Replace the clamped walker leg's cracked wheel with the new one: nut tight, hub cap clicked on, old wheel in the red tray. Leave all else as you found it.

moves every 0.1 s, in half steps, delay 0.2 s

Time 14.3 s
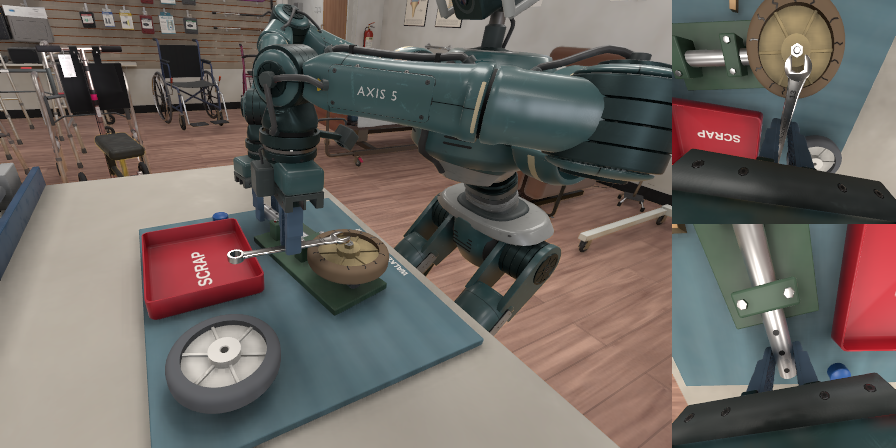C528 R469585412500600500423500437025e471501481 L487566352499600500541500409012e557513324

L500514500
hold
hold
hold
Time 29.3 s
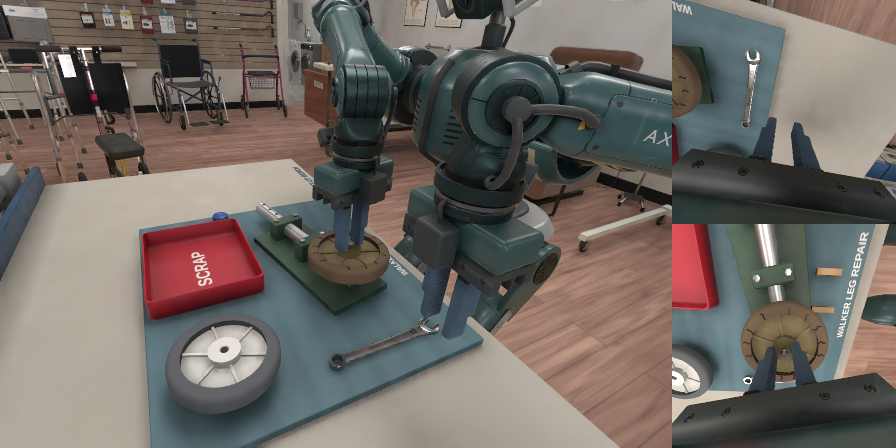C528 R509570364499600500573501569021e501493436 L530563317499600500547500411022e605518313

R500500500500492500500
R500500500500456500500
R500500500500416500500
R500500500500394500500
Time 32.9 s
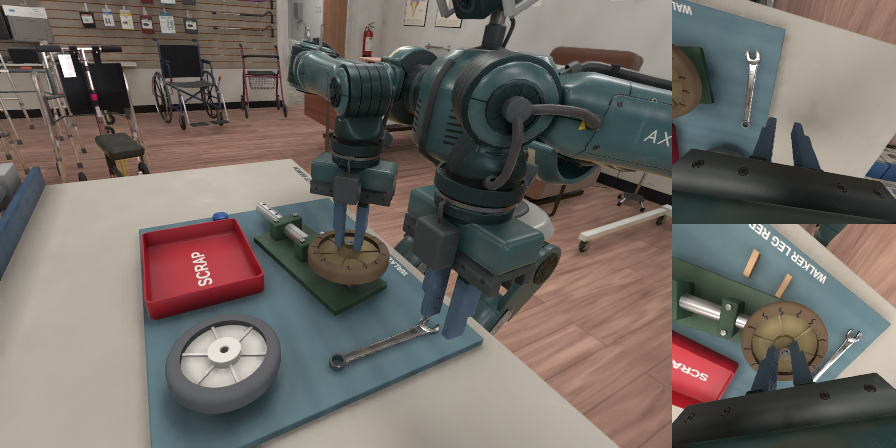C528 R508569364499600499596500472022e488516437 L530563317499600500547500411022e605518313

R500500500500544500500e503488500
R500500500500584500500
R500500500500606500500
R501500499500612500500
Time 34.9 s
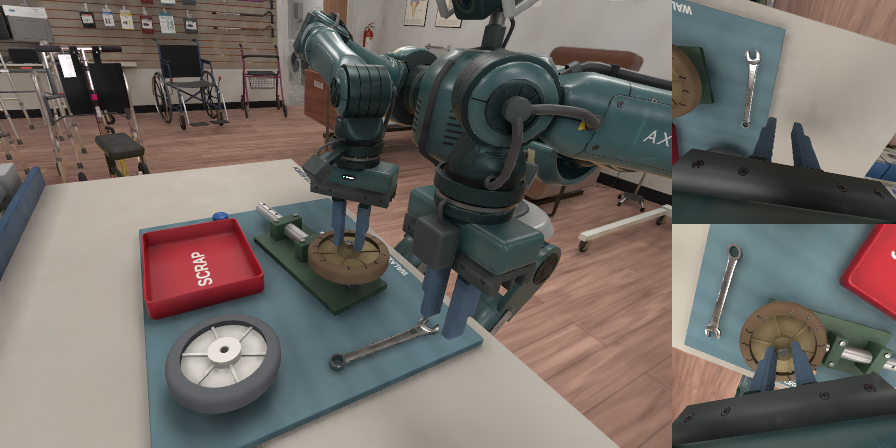C528 R509569364499600500411499546022e493504437 L530563317499600500547500411022e605519313

R500500500500610500500
R499500499500610500500
R500500500500610500500e518474499
R500498500500610500500
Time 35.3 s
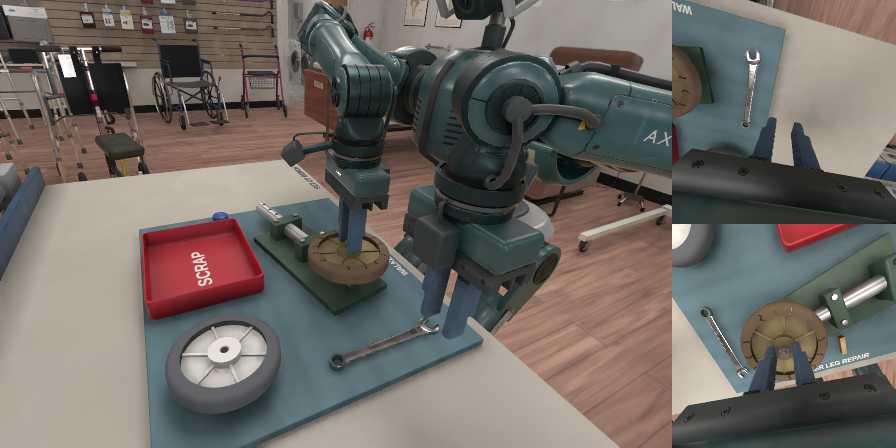C528 R509569364499600500472500596022e495501436 L530563317499600500547500411022e605519313

R500500500500610500500
R500500500500604500500
R500500500500566500500
R500500500500524500500
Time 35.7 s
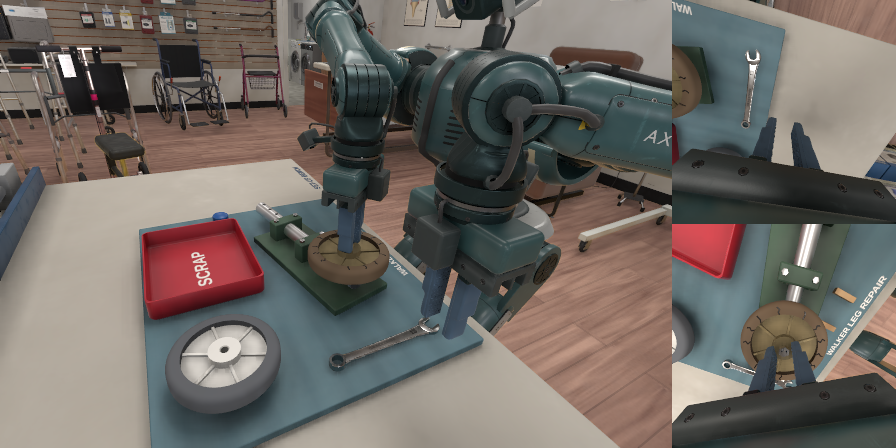C528 R509569364499600500550500587022e499496436 L530563317499600500547500411022e605519313

R500500500500504500500
R500500500500500500478
hold
hold
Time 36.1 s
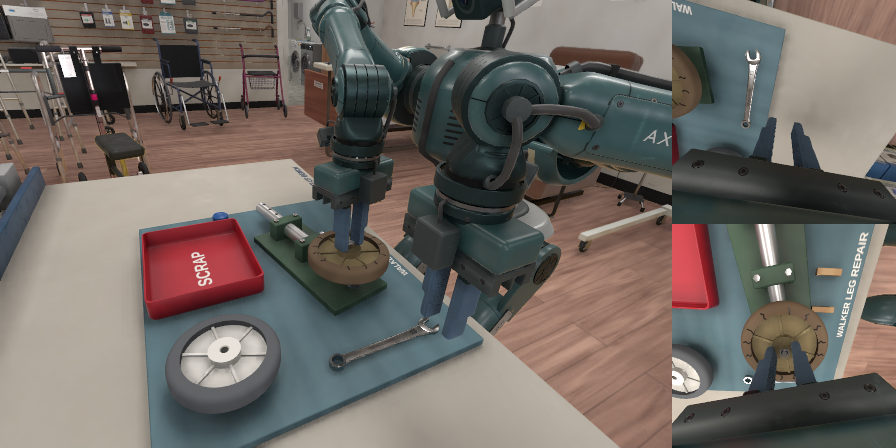C528 R509569364499600500573501568022e500494436 L530563317499600500547500411022e605519313

hold
R500500500500492500500
R500500500500456500500
R500500500500414500500
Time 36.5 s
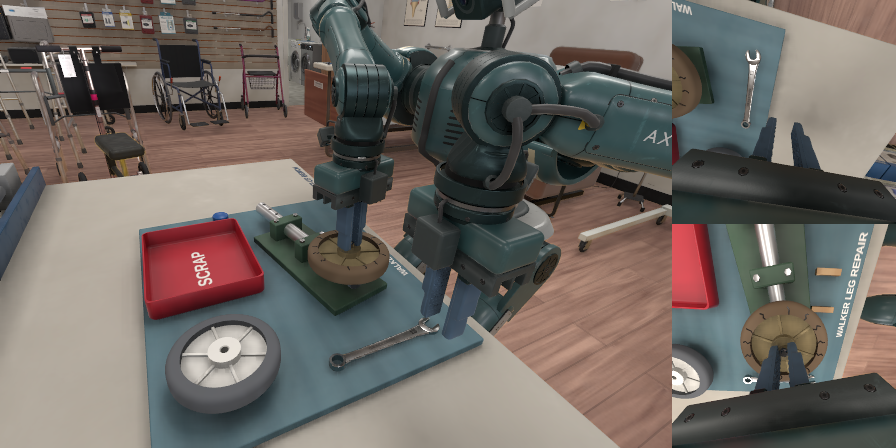C528 R509569364499600500573500569012e500494436 L530563317499600500547500411022e605519313

R500500500500394500500
R499500501500390500500
R499500501500390500500
R499500501500390500500
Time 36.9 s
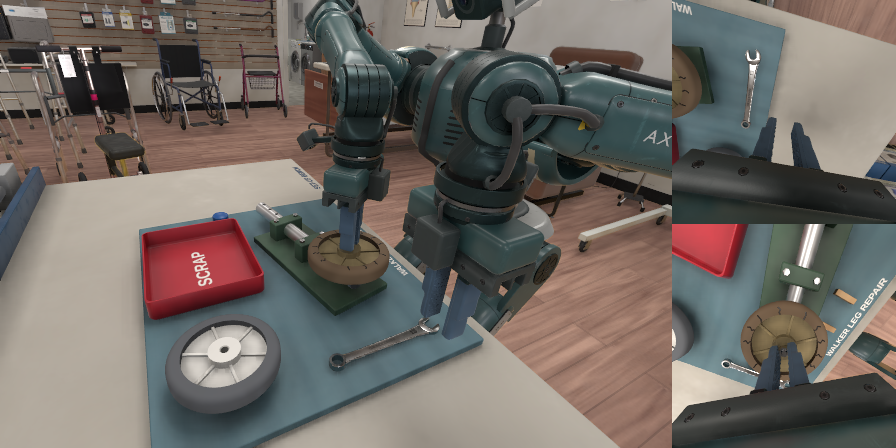C528 R509569364499600500529500596012e498497436 L530563317499600500547500411022e605519313

R499500501500390500500
R499500501500390500500
R499500501500390500500
R499500501500390500500
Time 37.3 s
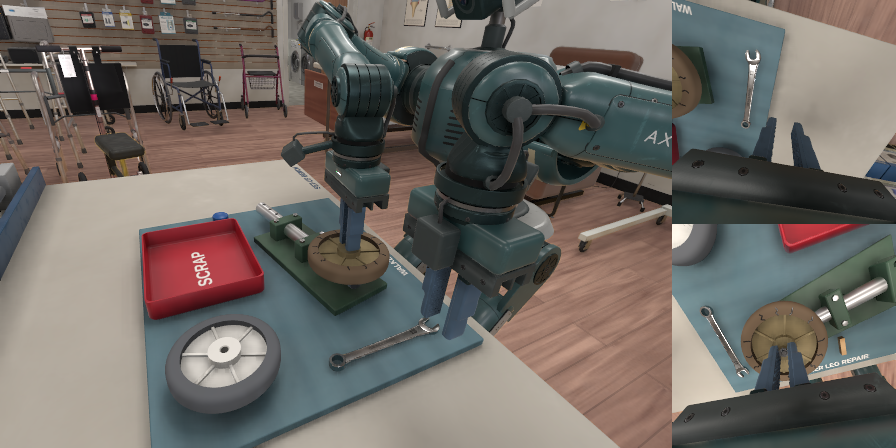C528 R509569364499600500461500592012e494502437 L530563317499600500547500411022e605519313

R499500501500390500500
R499500501500390500500
R499502501501390501500
R499502501501390501500
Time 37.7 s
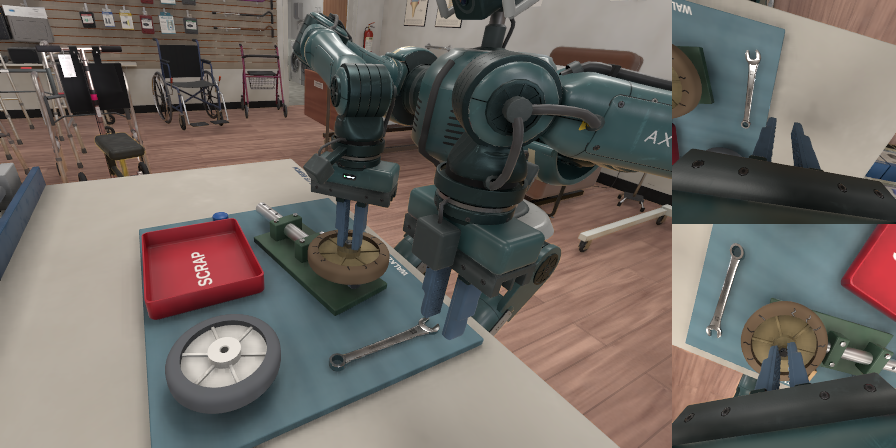C528 R509569364499600500403500526012e492506437 L530563317499600500547500411022e605519313

R499502501500390500500
R499502501500390500500
R499502501501388501500e499508499
R499502501500390500500
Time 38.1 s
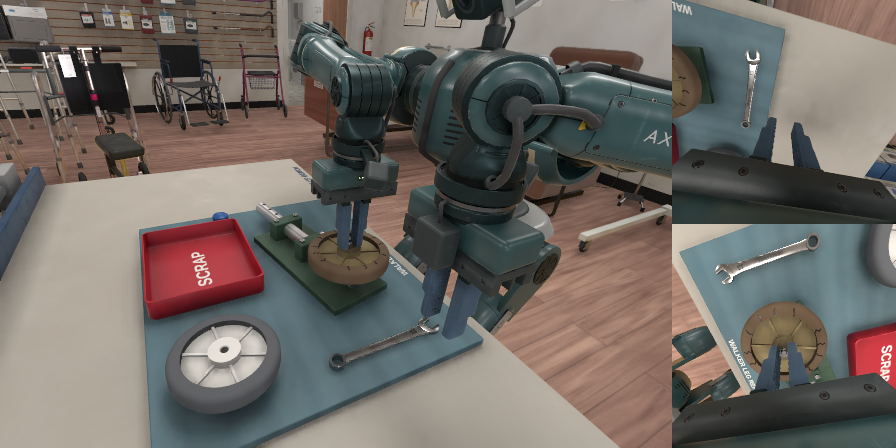C528 R509569364499600499414499449012e490509437 L530563317499600500547500411022e605519313

R499502501500390500500
R499502501501388501500
R499502501501390501500
R499502501501390501500
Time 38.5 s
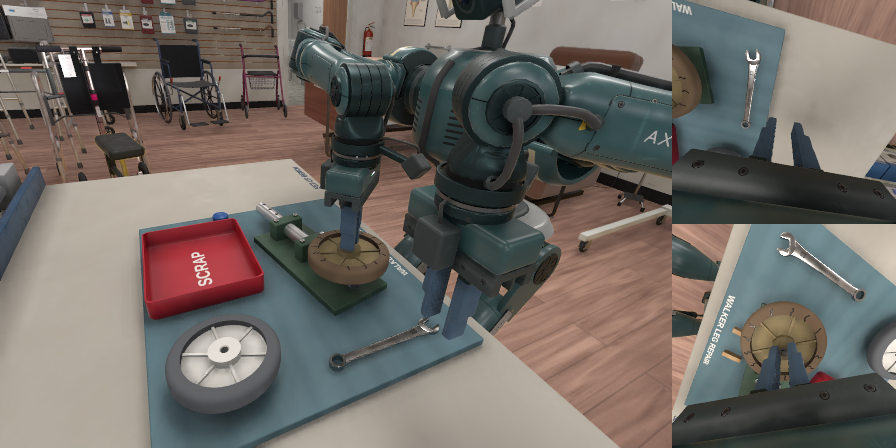C528 R509569364499600499478499402012e490511437 L530563317499600500547500411022e605519313

R499502501500390500500
R499502501500390500500
R499502501501388501500
R499502501501396501500
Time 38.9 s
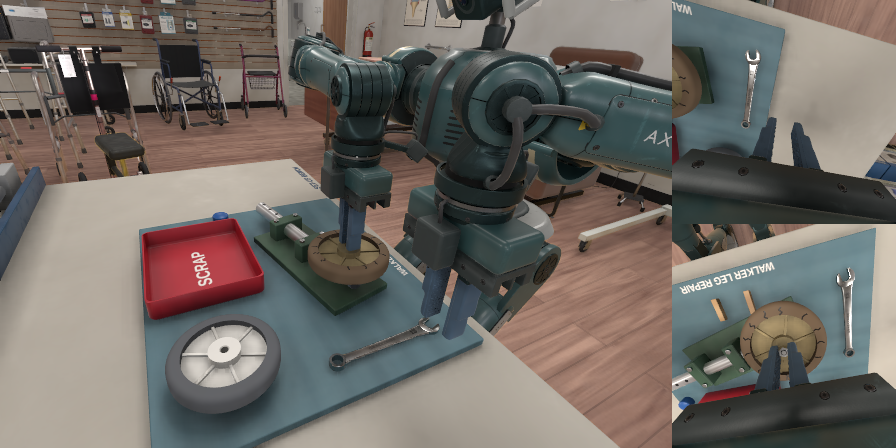C528 R509569364499600499555500416012e489514437 L530563317499600500547500411022e605519313

R499502501501434501500
hold
R499502501500496500500
hold
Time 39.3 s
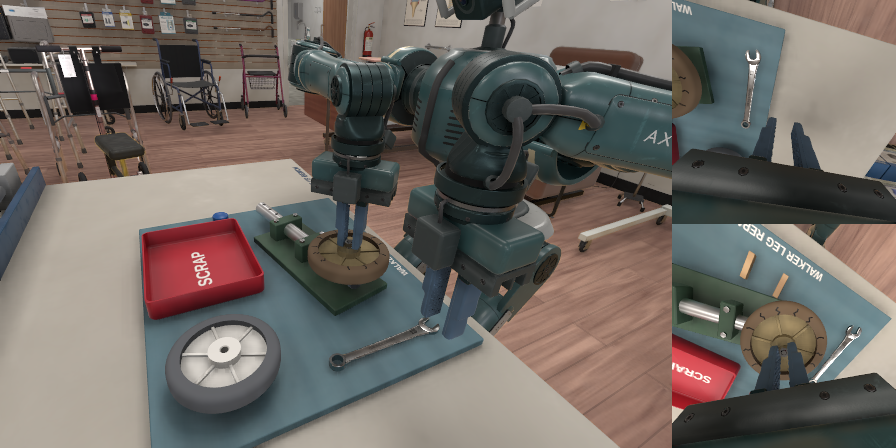C528 R509569364499600499595501470012e489516437 L530563317499600500547500411022e605519313

hold
R499502501501502501510
hold
hold
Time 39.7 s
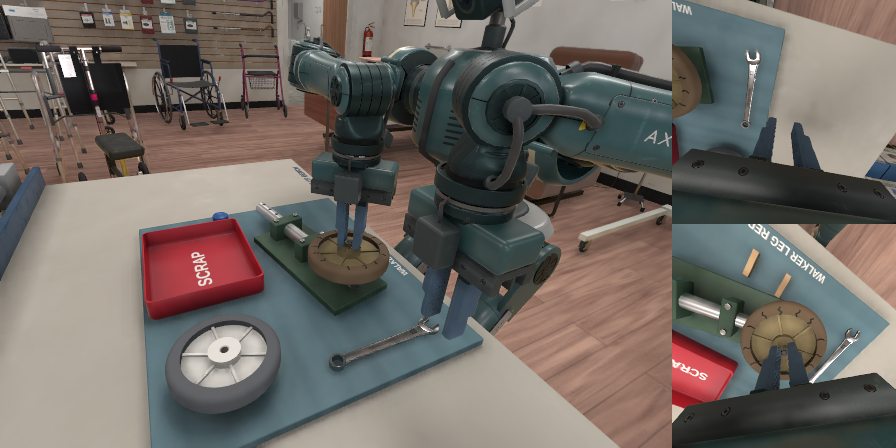C528 R509569364499600499596500472012e489516437 L530563317499600500547500411022e605519313

hold
R501500499500508500500
R501500499500544500500
R500500500500584500500
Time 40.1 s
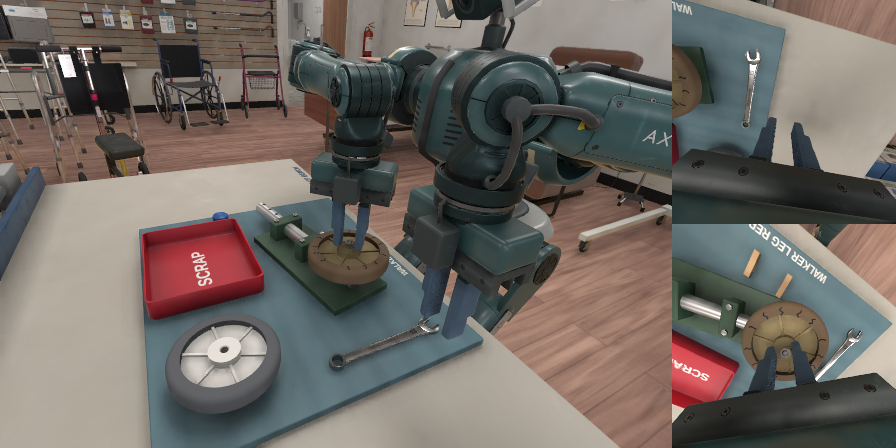C528 R508569364499600500596501471022e489516437 L530563317499600500547500411022e605519313

R500500500500606500500
R500500500500610500500e503484503
R500500500500612500500
R500498500500610500500
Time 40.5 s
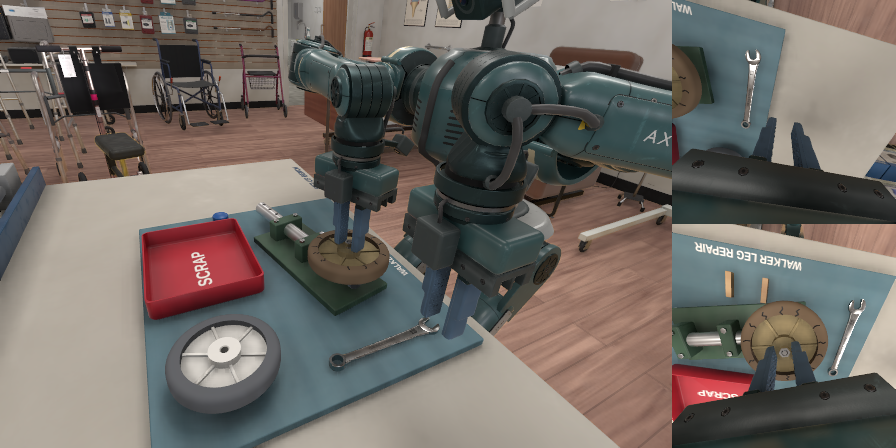C528 R509569364499600500570501429022e489515436 L530563317499600500547500411022e605519313

R500500500500610500500
R500500500499612501500
R500500500499610501500
R500498500500610500500
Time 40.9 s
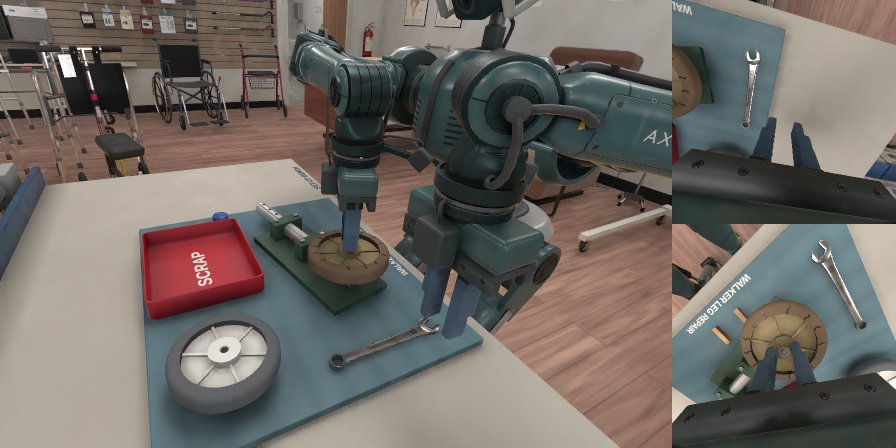C528 R509569364499600500497500400022e490512437 L530563317499600500547500411022e605519313

R500500500500610500500
R500500500500612500500
R500500500500612500500e506480503
R500500500499610501500
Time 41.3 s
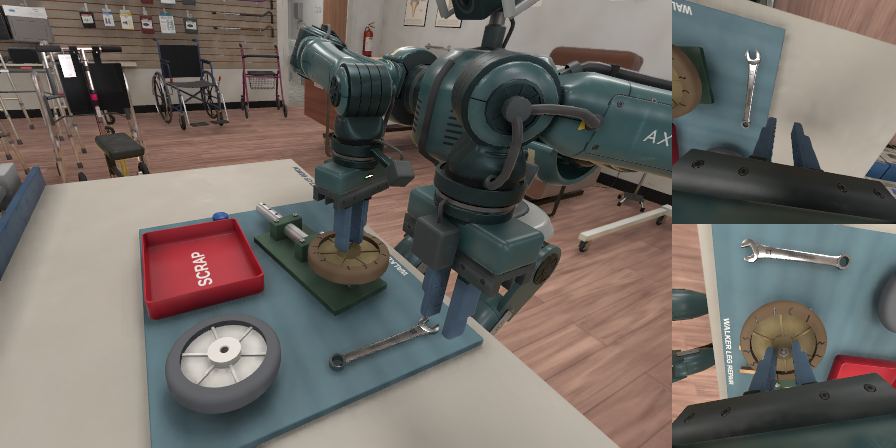C528 R509569364499600500433500426022e490510437 L530563317499600500547500411022e605519313

R500500500499610501500
R500500500500610500500
R501500499500610500500
R501500499500612500500
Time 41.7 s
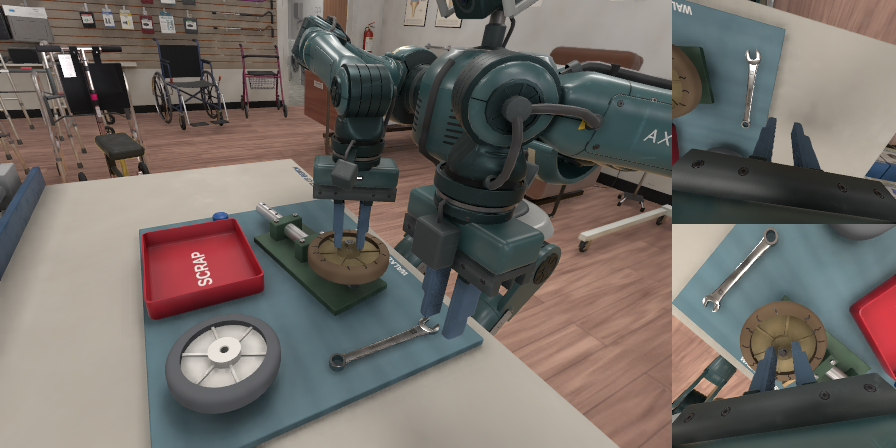C528 R508569364499600500400499508022e492506437 L530563317499600500547500411022e605518313

R500498500500610500500
R499500501500610500500
R500500500500610500500e514476500
R500500500500610500500
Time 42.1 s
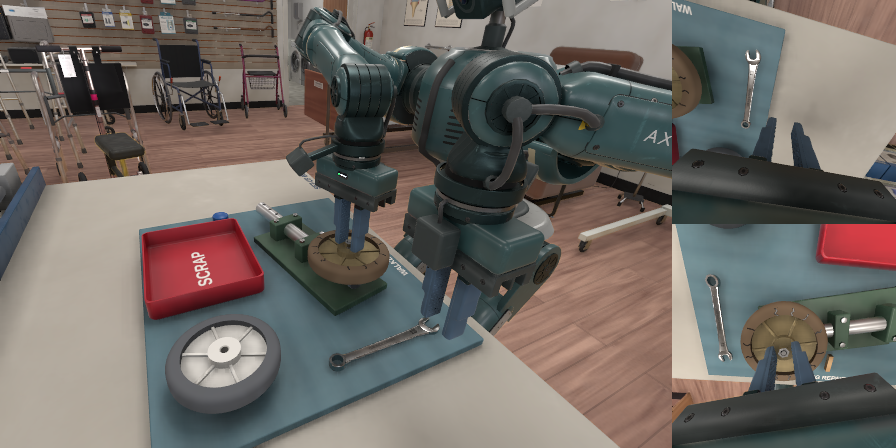C528 R509569364499600500436499577022e493503437 L530563317499600500547500411022e605518313

R500498500499610501500
R500500500500610500500
R500500500500610500500
R501500499500604500500
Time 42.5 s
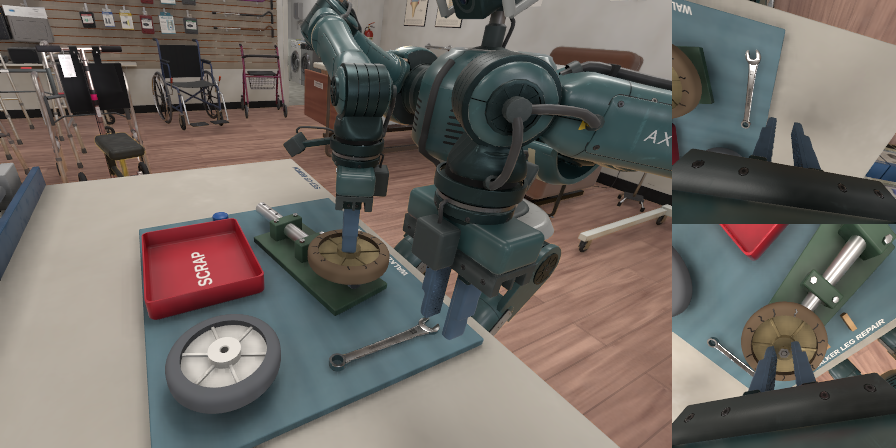C528 R508569364499600500512500599022e496498436 L530563317499600500547500411022e605518313

R500500500500566500500
R500500500
hold
R501500501500500500478
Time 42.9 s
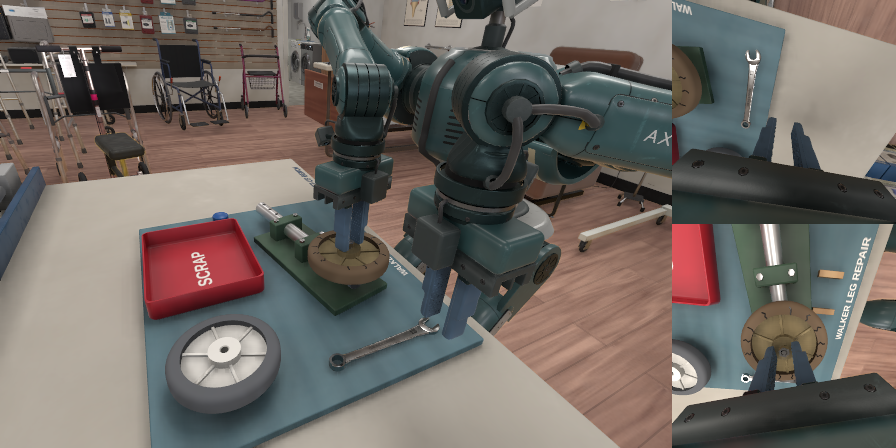C528 R509569364499600500572501570022e499495436 L530563317499600500547500411022e605518313

hold
hold
hold
R500500500500492500500
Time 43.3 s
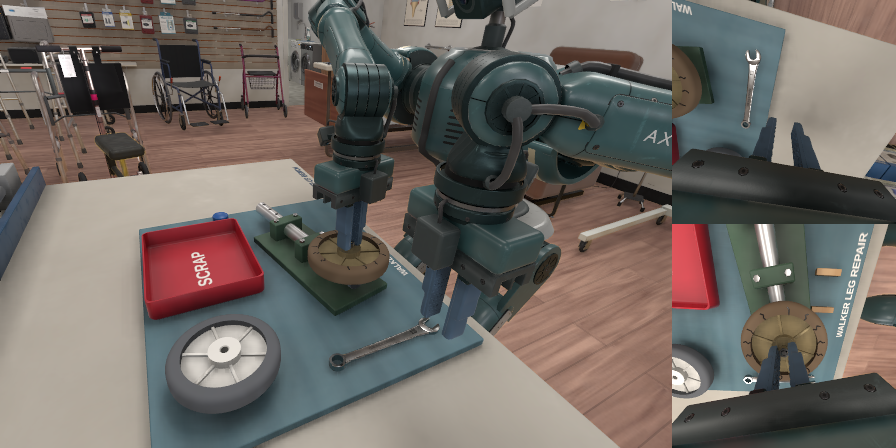C528 R509569364499600500573501569013e499495436 L530563317499600500547500411022e605518313

R500500500500454500500
R500500500500414500500
R500500500500396500500
R500500500500392500500
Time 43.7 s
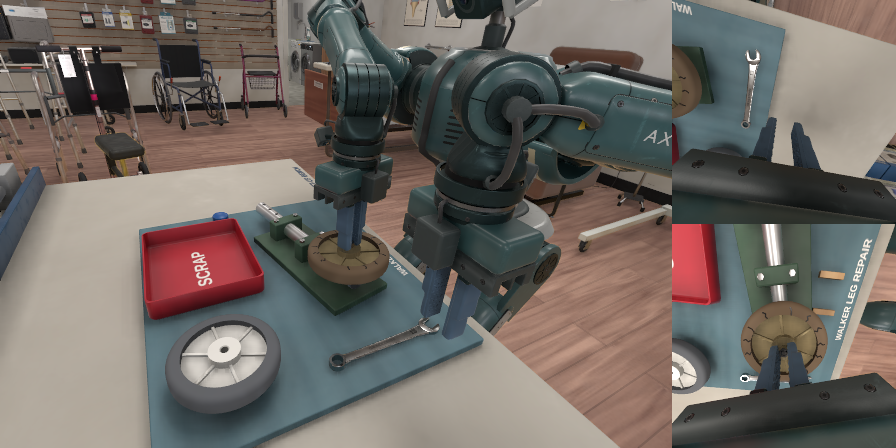C528 R509569364499600500563501578012e499495436 L530563317499600500547500411022e605518313

R500500500500390500500
R500500500500390500500
R500500500500390500500
R500500500500388500500
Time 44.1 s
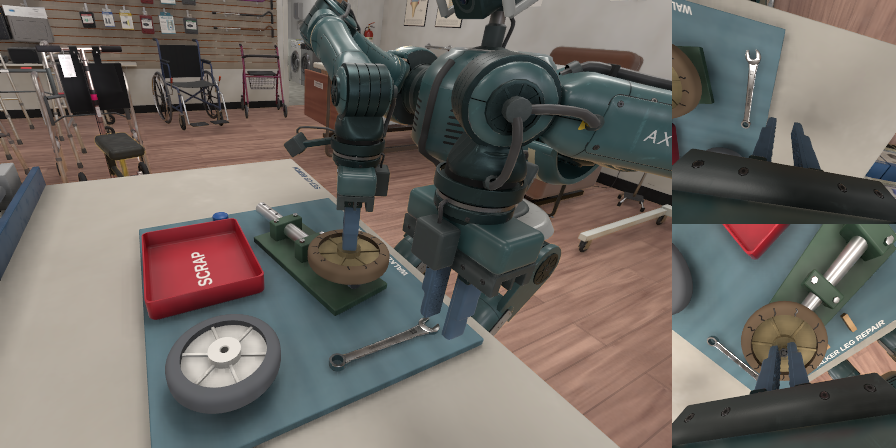C528 R509569364499600500490500599012e495500437 L530563317499600500547500411022e605518313

R499500501500390500500
R499500501500390500500
R499500501500390500500
R499500501500388500500
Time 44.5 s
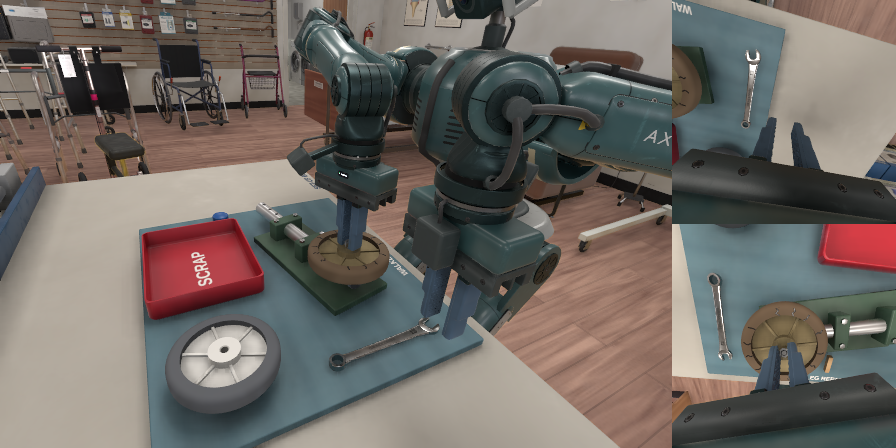C528 R509569364499600500421500562012e493504437 L530563317499600500547500411022e605518313

R499500501501388501500
R499500501501390501500
R499500501501390501500
R499500501500390500500
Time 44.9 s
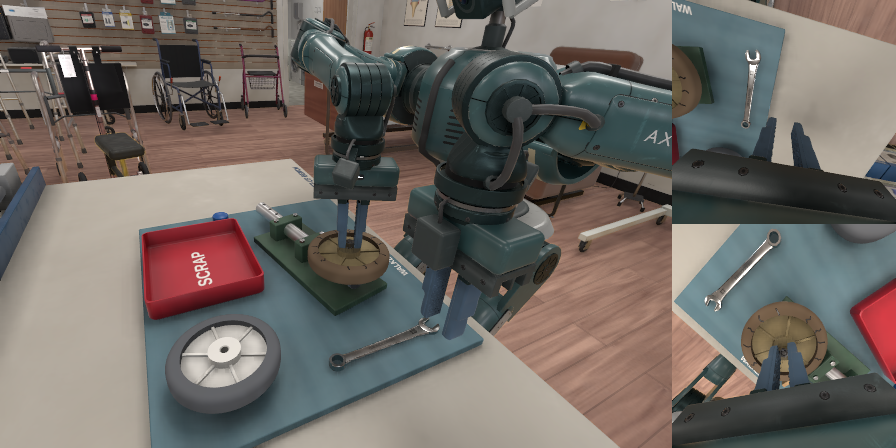C528 R509569364499600499401499486012e491508437 L530563317499600500547500411022e605518313

R499500501500390500500e497508500
R499500501501390501500
R499500501501390501500
R499500501500390500500
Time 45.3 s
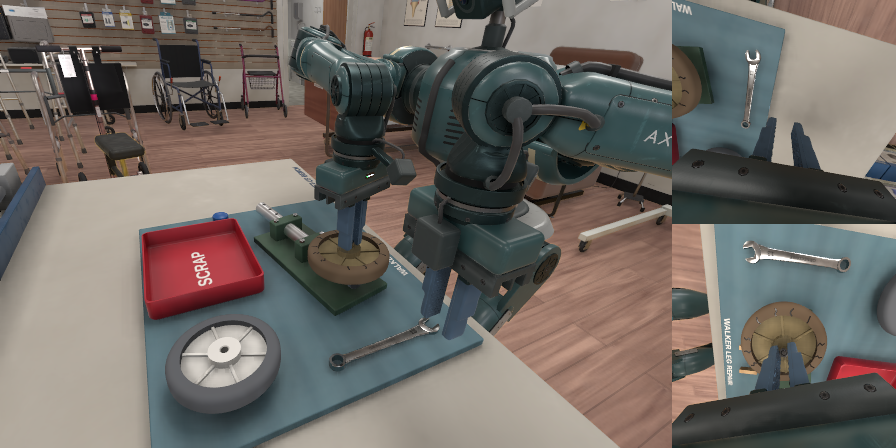C528 R509569364499600499434499425012e490510437 L530563317499600500547500411022e605518313

R499502501500390500500
R499502501501388501500
R499502501501388501500
R499502501500390500500
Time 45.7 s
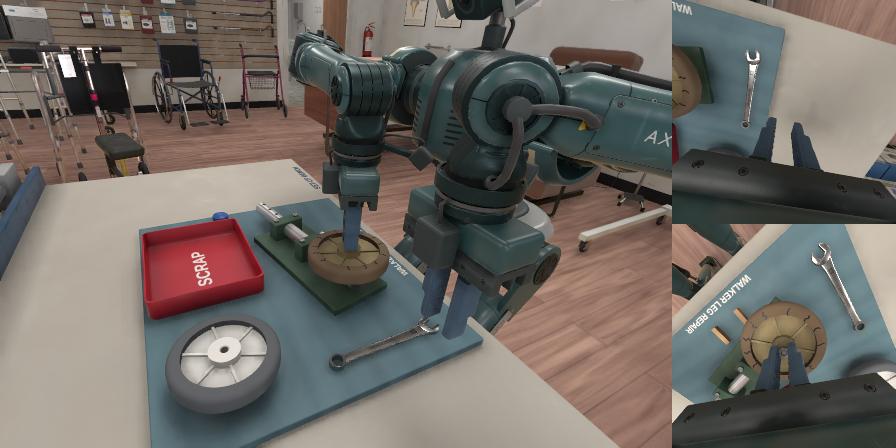C528 R509569364499600499518500402012e489513437 L530563317499600500547500411022e605519313

R499502501500390500500
R499502501501398501500
R499502501501434501500
R499502501500474500500
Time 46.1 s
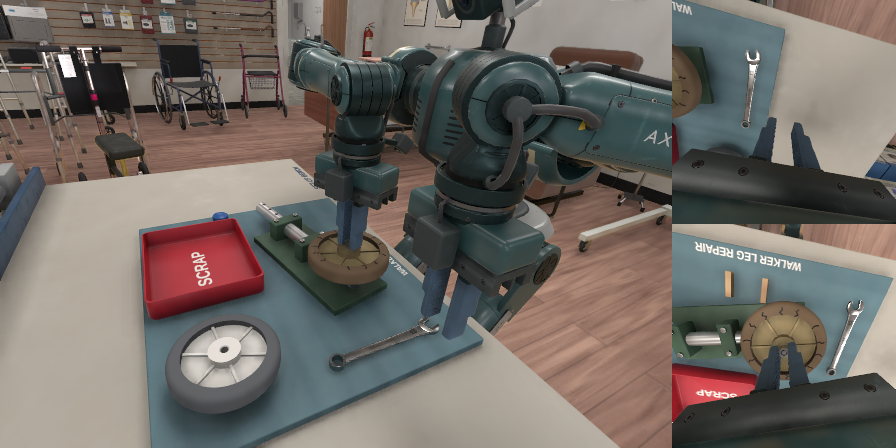C528 R509569364499600499577500437012e489515437 L530563317499600500547500411022e605519313

hold
hold
R499502501501502501510
hold
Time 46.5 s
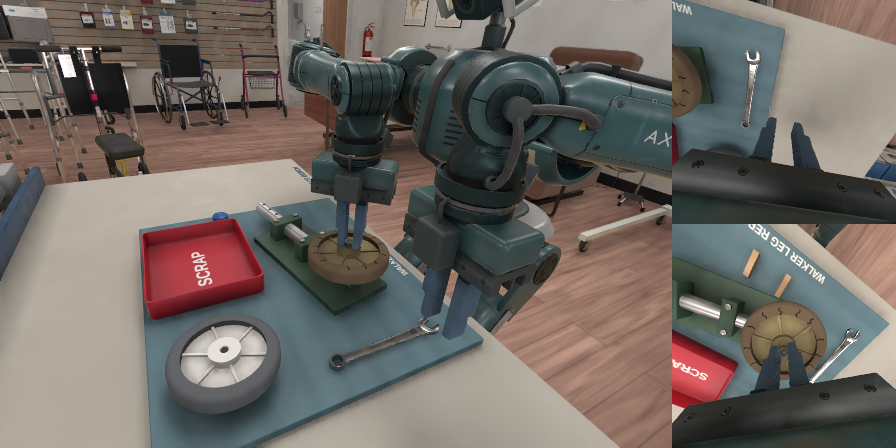C528 R509569364499600499596500472012e488516437 L530563317499600500547500411022e605519313

hold
hold
R501500499500508500500
R501500499500544500500
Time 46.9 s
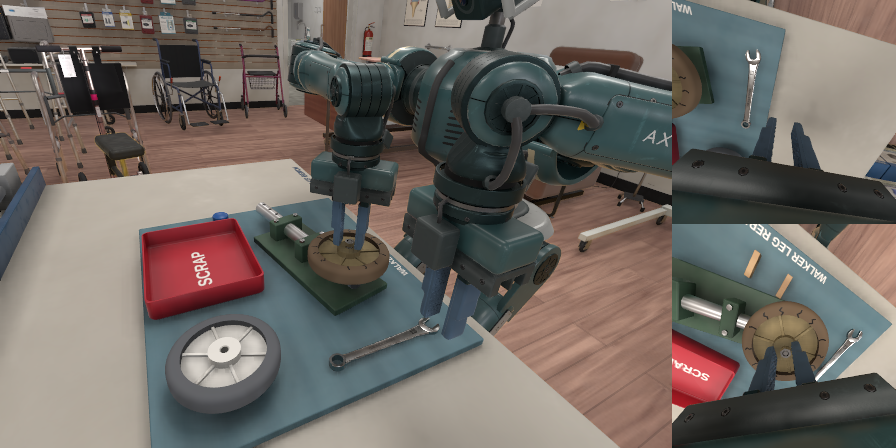C528 R508569364499600500596501471022e489516437 L530563317499600500547500411022e605519313

R500500500500584500500
R500498500500606500500
R500498500500610500500e503484503
R500500500500610500500
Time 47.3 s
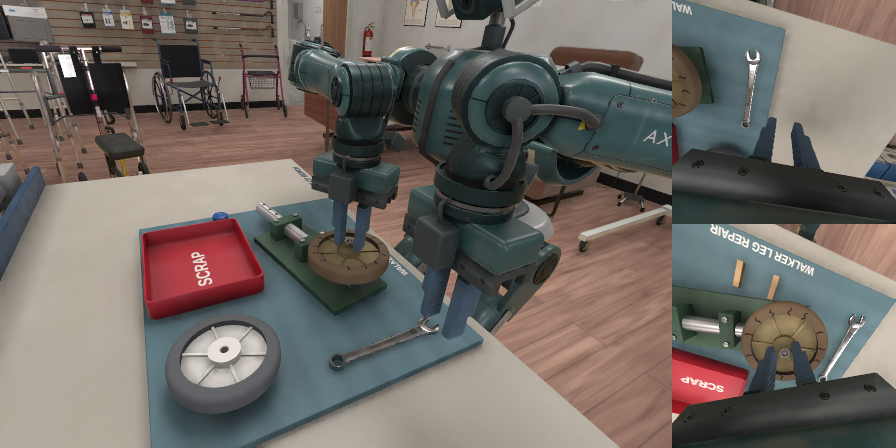C528 R509569364499600500583501444022e489515437 L530563317499600500547500411022e605519313

R500500500500612500500
R500500500499612501500
R500500500499610501500
R500500500500610500500
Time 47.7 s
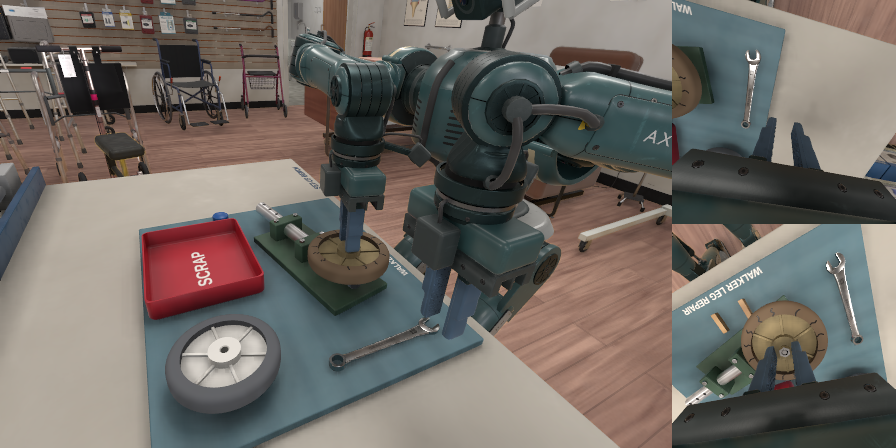C528 R509569364499600500517501401022e490513437 L530563317499600500547500411022e605519313

R499500499500610500500
R500500500500610500500
R500500500500612500500
R500500500500612500500e506480503
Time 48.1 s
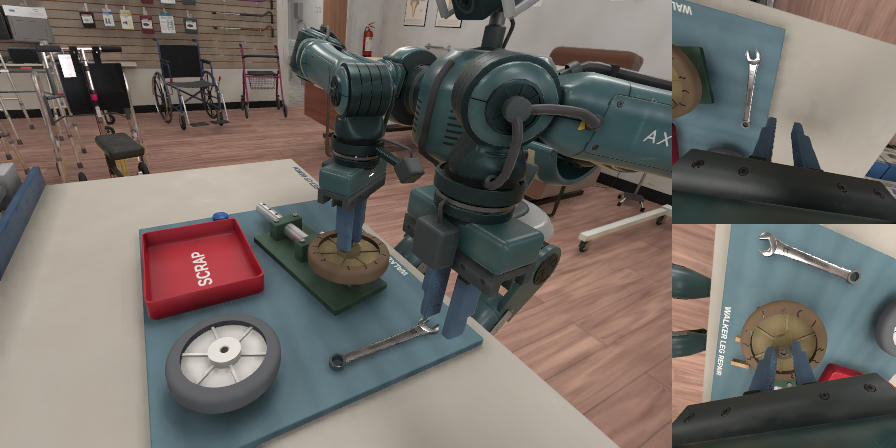C528 R509569364499600500441500420022e490511437 L530563317499600500547500411022e605519313

R500500500499610501500
R501500501499610501500
R500500500500610500500
R500500500500610500500
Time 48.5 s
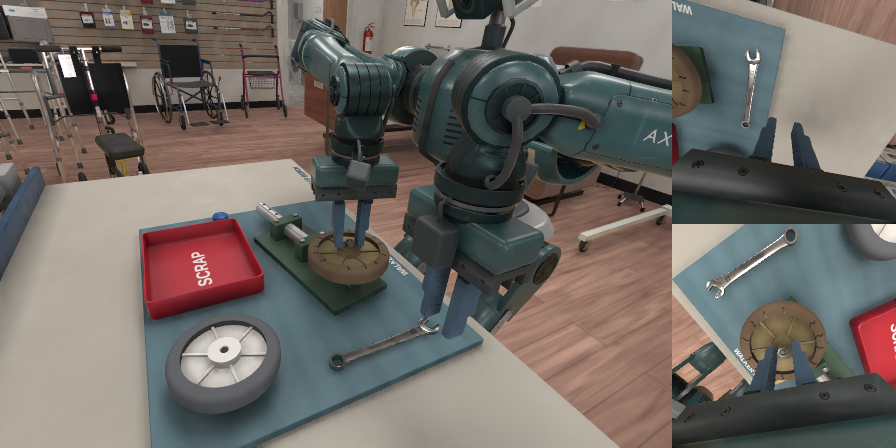C528 R508569364499600500401499488022e491507437 L530563317499600500547500411022e605518313

R501500499500610500500
R501498499500610500500
R500498500500610500500
R500500500500610500500
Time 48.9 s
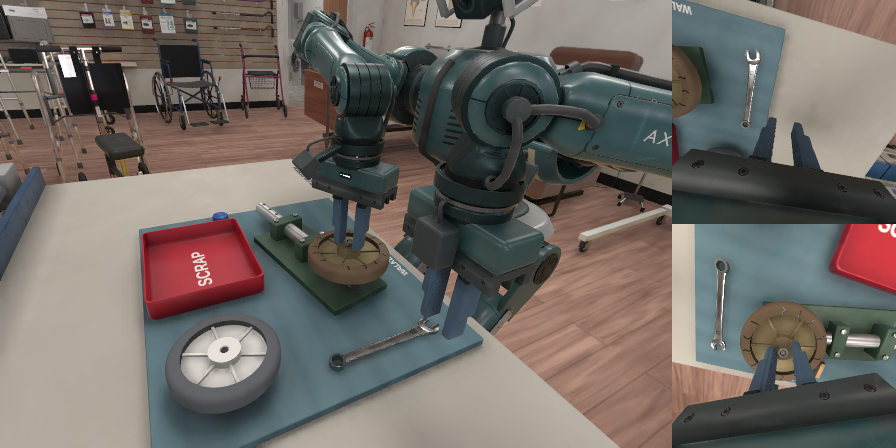C528 R509569364499600500422499563022e493504437 L530563317499600500547500411022e605518313

R500500500500610500500e516476499
R499500499499610501500
R500500500500610500500
R501500501500610500500
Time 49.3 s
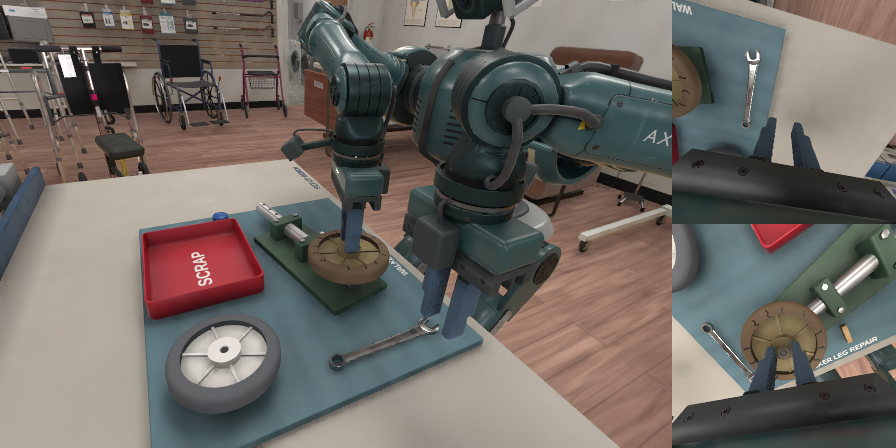C528 R509569364499600500492500600022e495500436 L530563317499600500547500411022e605518313

R500498500500602500500
R500500500500566500500
hold
R500500500500504500500
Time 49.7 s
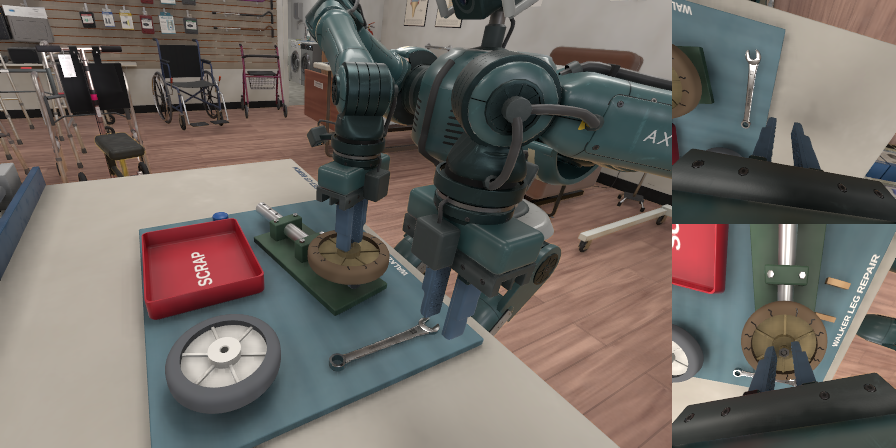C528 R509569364499600500565501576022e499495436 L530563317499600500547500411022e605518313

R500500500500500500478
hold
hold
hold
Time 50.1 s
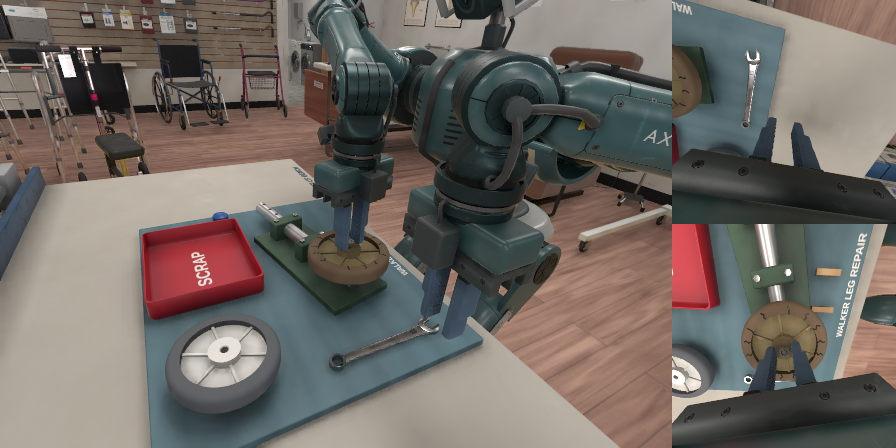C528 R509569364499600500573501569022e499495436 L530563317499600500547500411022e605518313

hold
hold
R500500500500492500500
R500500500500458500500
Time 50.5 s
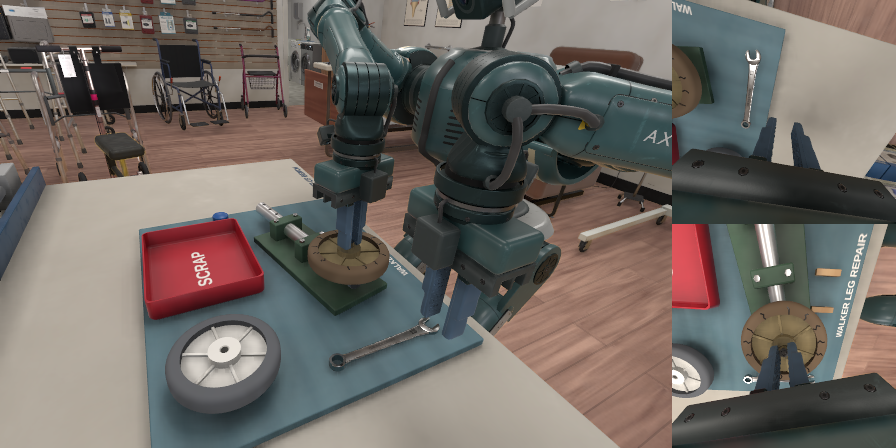C528 R509569364499600500573501569012e499495436 L530563317499600500547500411022e605518313

R500500500500418500500
R500500500500398500500
R500500500500396500500
R500500500500396500500
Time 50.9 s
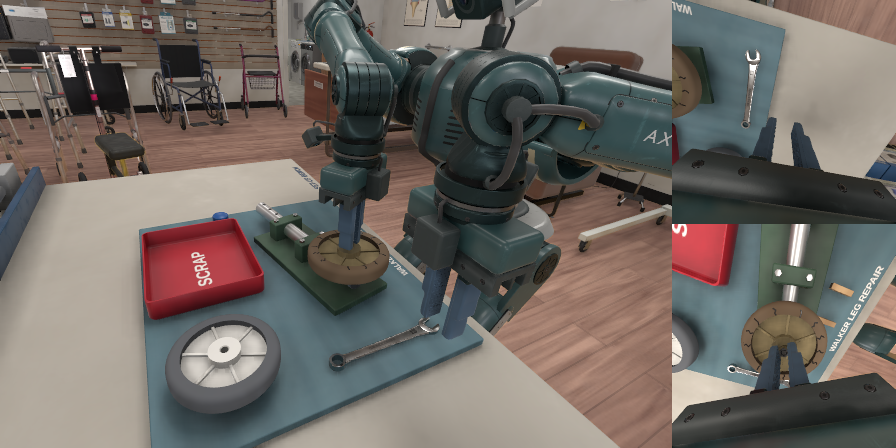C528 R509569364499600500540500592012e498497436 L530563317499600500547500411022e605518313

R500500500500394500500
R500498500500394500500
R500498500500394500500
R499498501500394500500
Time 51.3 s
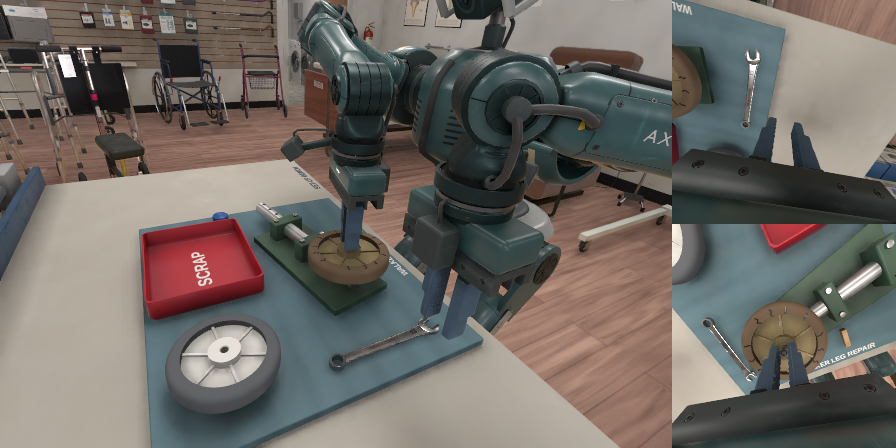C528 R509569364499600500465500594012e495501437 L530563317499600500547500411022e605518313

R499498501500394500500
R499498501500394500500
R499498501500394500500
R499498501501394501500
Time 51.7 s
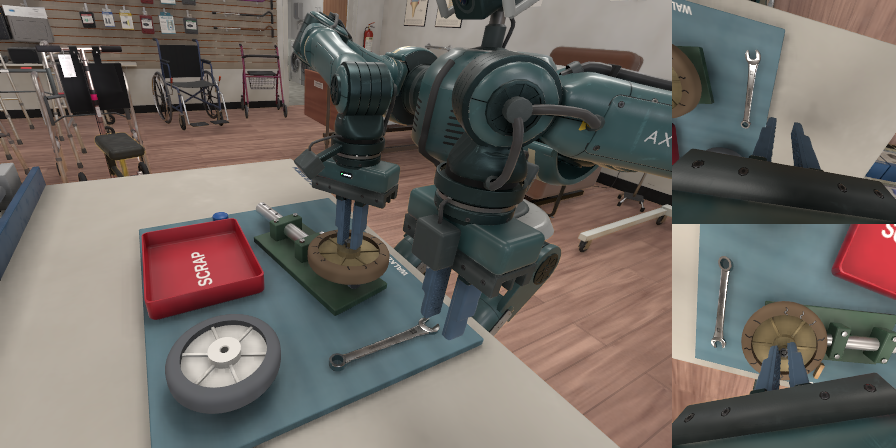C528 R509569364499600500410500543012e492505437 L530563317499600500547501411022e605518313

R499498501501394501500
R499498501500396500500
R499498501500396500500
R499498501500394500500
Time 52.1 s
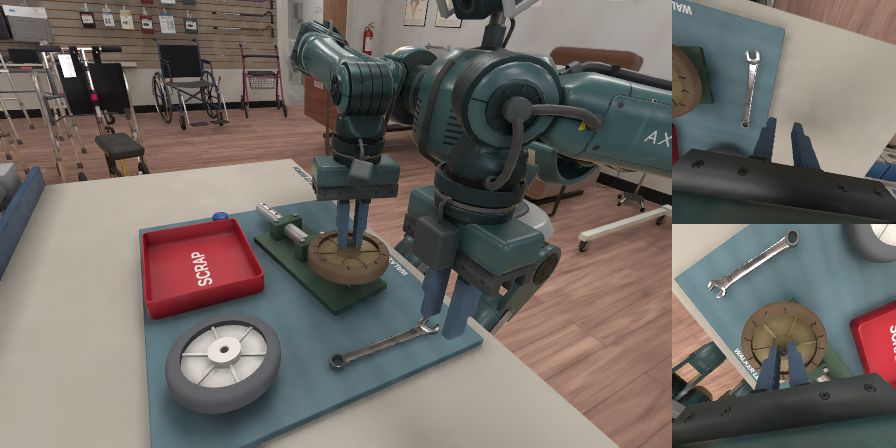C528 R509569364499600500405499468012e491508437 L530563317499600500547500411022e605518313

R499498501500394500500e499504499
R499498501501394501500
R499498501501394501500
R499498501500394500500
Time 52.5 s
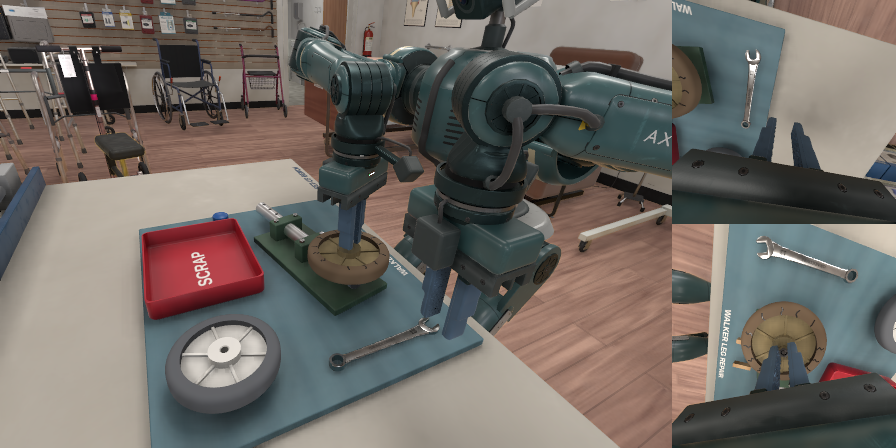C528 R509569364499600500454499411012e490511437 L530563317499600500547500411022e605518313

R499498501500394500500
R499498501500396500500
R499496501500396500500
R499496501501394501500
